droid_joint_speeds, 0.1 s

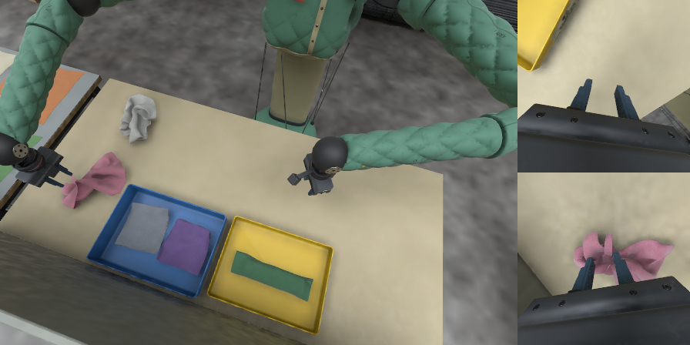R joints 81 55 -91 66 88 -79 -78, 906 -612 82, 0 -1 -100, -100 2 0, 34. L joints 91 49 -102 117 85 -80 8, 681 181 145, 0 0 -100, -87 -49 0, 42. Torso joints 719. Base. Camera 988 84 847, -39 -9 -92, -31 95 4

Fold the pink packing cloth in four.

[-0.05, 0.04, -0.08, 0.00, 0.02, 0.11, 0.60, 0.69, 0.00, 0.00, 0.00, 0.00, 0.00, 0.00, 0.00, 0.62, 0.003, 0.000, 0.000, 0.00]
